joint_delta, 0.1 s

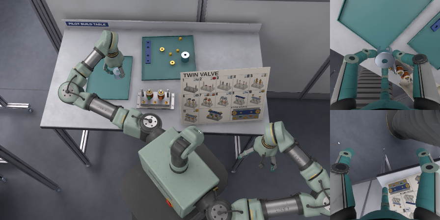R joints 105 37 -77 126 -111 124 139, 355 -140 185, 0 0 -100, 0 100 0, 142, tips 0 -82 147, 71 41 147, -71 41 147. L joints 80 123 -61 111 -128 137 -30, 126 606 174, 0 0 -100, 86 51 0, 41, tips 0 28 146, 25 -15 146, -25 -15 146. Torso joints 334. Base. Camera -201 -234 1436, 27 37 -89, 79 -62 -2

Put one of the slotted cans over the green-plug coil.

R500499500501500500501500 L510484519526484541621485t500487495i483509493m516509493 B500500500
